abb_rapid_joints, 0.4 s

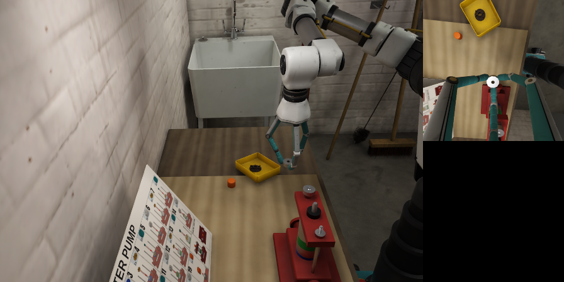R joints 115 34 -100 133 105 -80 -60, 412 -34 200, 0 0 -100, -92 40 0, 24, tips 0 -19 199, 15 9 199, -16 10 199. Torso joints 336. Camera 560 731 788, 7 -83 -56, -100 -5 -5
MoveAbsJ [115.1,33.7,-100.0,132.9,105.4,-79.9,-60.1], vmax, fine, tool0;
g_MoveTo 23.6;
Set_thumb [0.0,-18.9,199.0];
Set_index [14.5,8.6,199.2];
Set_middle [-16.0,9.9,199.2];
Set_torso [336.1];

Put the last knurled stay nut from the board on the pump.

MoveAbsJ [114.7,19.5,-88.7,122.7,112.0,-86.3,-102.6], vmax, fine, tool0;
g_MoveTo 8.9;
Set_thumb [0.0,-10.1,196.8];
Set_index [5.0,2.0,195.4];
Set_middle [-6.9,4.0,196.1];
